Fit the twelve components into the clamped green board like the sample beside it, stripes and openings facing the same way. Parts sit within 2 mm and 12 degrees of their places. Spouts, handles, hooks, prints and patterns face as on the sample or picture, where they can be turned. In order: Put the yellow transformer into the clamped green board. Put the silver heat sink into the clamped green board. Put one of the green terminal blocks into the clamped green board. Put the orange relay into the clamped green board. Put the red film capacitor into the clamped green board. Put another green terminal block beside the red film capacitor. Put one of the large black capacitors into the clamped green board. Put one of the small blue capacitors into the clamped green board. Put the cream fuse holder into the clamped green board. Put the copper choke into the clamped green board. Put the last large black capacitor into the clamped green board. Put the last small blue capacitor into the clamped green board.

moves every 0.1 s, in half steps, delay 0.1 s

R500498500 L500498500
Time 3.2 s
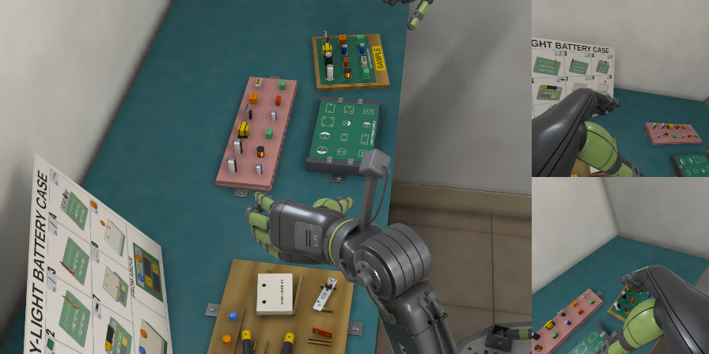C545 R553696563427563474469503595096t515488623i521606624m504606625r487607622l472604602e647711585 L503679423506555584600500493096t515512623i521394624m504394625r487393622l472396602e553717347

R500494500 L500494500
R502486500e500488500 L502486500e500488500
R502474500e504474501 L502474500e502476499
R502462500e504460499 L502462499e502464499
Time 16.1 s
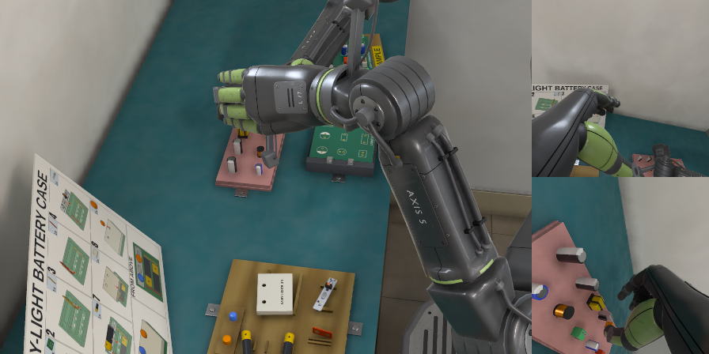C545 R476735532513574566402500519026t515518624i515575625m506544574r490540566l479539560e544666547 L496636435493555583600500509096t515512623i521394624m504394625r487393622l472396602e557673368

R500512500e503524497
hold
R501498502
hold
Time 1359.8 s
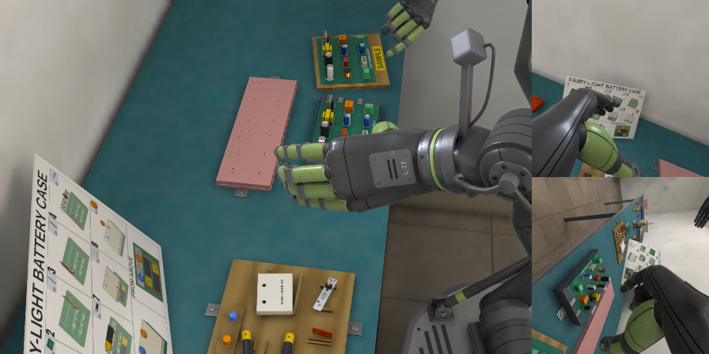C545 R549714562430571496497491400049t515503624i515590626m507544574r490540566l478539560e643644607 L512636404472555579594500534096t515512623i521394624m504394625r487393622l472396602e588673355

hold
hold
hold
hold
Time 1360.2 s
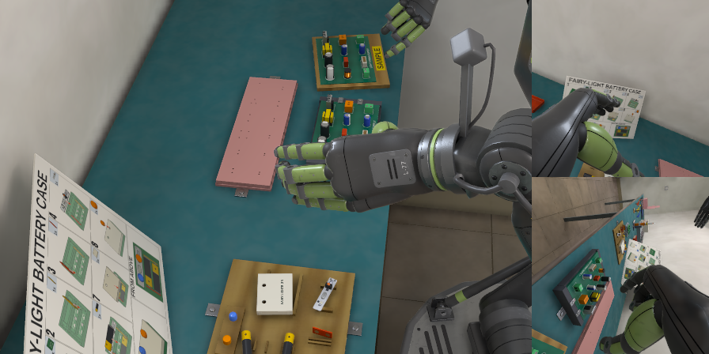C545 R549714562430571496497491400050t515503624i515590626m507544574r490540566l478539560e643644607 L512636404472555579594500534096t515512623i521394624m504394625r487393622l472396602e588673355

hold
hold
hold
hold
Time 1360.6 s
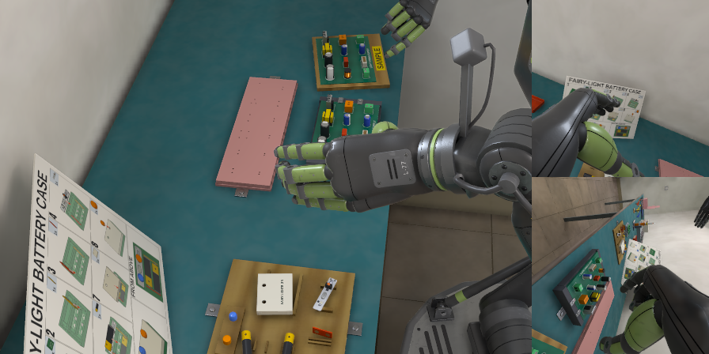C545 R549714562430571496497491400050t515503624i515590626m507544574r490540566l478539560e643644607 L512636404472555579594500534096t515512623i521394624m504394625r487393622l472396602e588673355

done
